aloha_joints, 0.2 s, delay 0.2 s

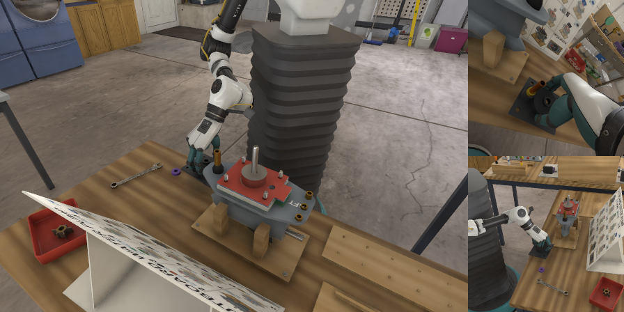R joints -26 22 110 -15 -67 70, 282 -404 67, 0 0 -100, 60 -80 0, 54, tips 15 12 125, 24 80 125, 6 81 125, -10 43 55, -22 42 51. Torso joints 450. Base. Camera 891 -458 562, -77 18 -61, 21 98 1
[-0.454, 0.383, 1.926, -0.265, -1.172, 1.214, 0.56, 0.015, 0.012, 0.125, 0.024, 0.080, 0.125, 0.006, 0.081, 0.125, -0.010, 0.043, 0.055, -0.022, 0.042, 0.051, 0.450, 0.000, 0.000, 0.000]

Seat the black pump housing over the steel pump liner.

[-0.269, 0.360, 2.130, -0.309, -1.653, 1.194, 0.41, 0.018, 0.048, 0.115, 0.022, 0.061, 0.122, 0.006, 0.063, 0.120, -0.010, 0.044, 0.055, -0.022, 0.042, 0.051, 0.450, 0.000, 0.000, 0.000]
